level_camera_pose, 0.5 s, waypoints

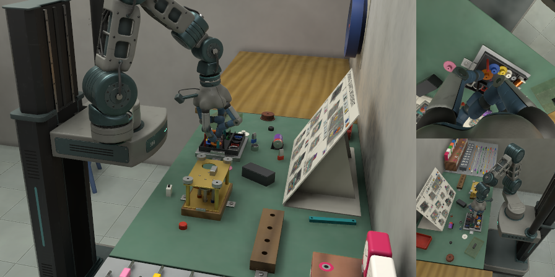R 33 554 1303, 12 99 2, 45 -7 89, 16, tips 0 -17 158, -23 0 98, 0 18 158, -21 0 124. Base. Camera 617, 1 40 92, 100 -2 0
R508639576512599502545493589016t500500500i500500500m500500500r500500500 B500500500

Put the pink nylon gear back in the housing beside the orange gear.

R511633561506600499571496571016
